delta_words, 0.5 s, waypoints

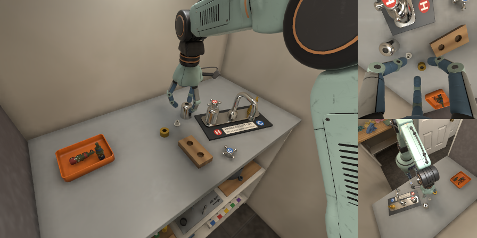R 41 359 511, 0 100 0, -45 0 -89, 50, tips 0 -33 146, 29 16 147, -29 17 146. Base. Camera 490, 3 64 77, 100 -5 0

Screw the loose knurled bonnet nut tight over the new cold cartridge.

R left 71 down 61 near 26 tipaway 0 close 1t500500500i500500500m501500500
